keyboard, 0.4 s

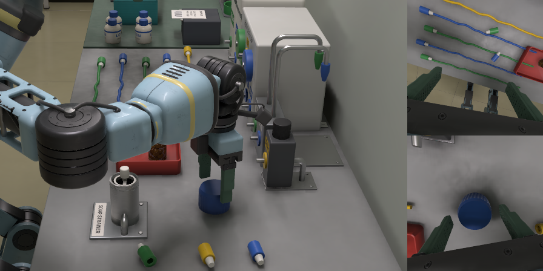R 41 671 1053, 1 100 0, 42 0 -91, 79. L -142 446 1516, -1 100 0, 17 1 -98, 110. Camera 721, 1 48 88, 100 -3 0

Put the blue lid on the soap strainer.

R> d1 f25
